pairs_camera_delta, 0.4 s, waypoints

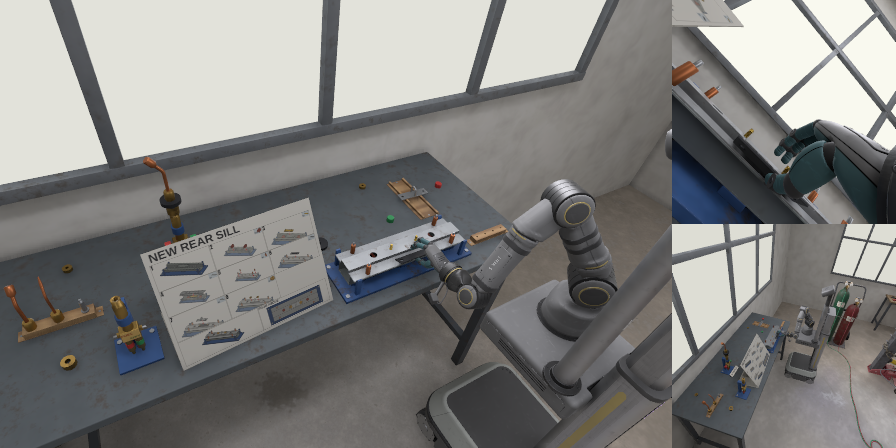R 235 85 1230, -41 0 91, -25 -96 -11, 23, tips 13 21 104, 20 57 105, 5 57 105. Base. Camera 960, 7 -74 -67

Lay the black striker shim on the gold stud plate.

position x=-1 y=-3 z=+1 grip=-1 thumb thumb_x=+0 thumb_y=+1 thumb_z=+0 index index_x=+0 index_y=-1 index_z=+0 middle middle_x=+0 middle_y=-1 middle_z=+0 | base forward=+0 left=+0 turn_left=+0.0
